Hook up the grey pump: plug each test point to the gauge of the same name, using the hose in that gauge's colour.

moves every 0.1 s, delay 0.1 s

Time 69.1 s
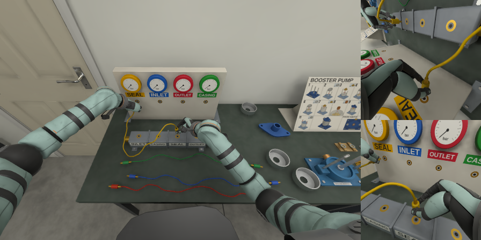C549 R502637352436576506506498600004t512527605i513551605m506538553e574623269 L447628379475568569406466499004t513473604i513449605m506463553e405584285 E494547

hold
Ri501493498
R501498499m500500501
hold
R501500499499500502500 L501499500499500500500
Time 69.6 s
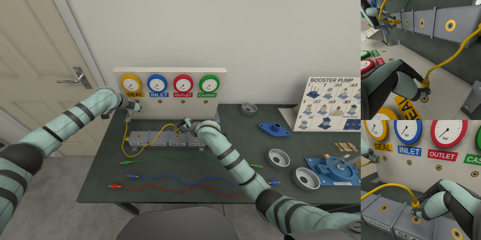C549 R502637352436576506506498600005t512527605i513552606m506538554e574623269 L447628380476568569406467500004t513473604i513449605m506463553e406584285 E494547

R502502499499500505500 L501499502498500500500
R503504499499500508500 L501499504497499501500
R504506499499500510500 L501499506497499501500
R504507499499500509500 L502498507497500500500
R502507499499500505500 L501498506
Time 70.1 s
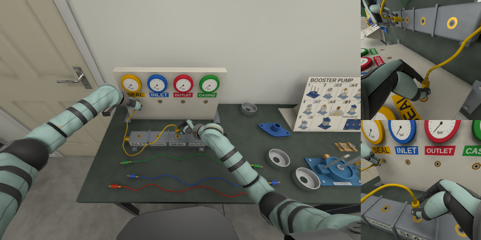C549 R503640352426567504506501600005t512527605i513552606m506538554e577623267 L447629383475571566406466501004t513473604i513449605m506463553e410582289 E494547

R501507499500500503500 L501498506499500500500
R500505499 L500498506
R500505499500500500500 L500498505
R500504499 L501498504
R501502499 L501498503
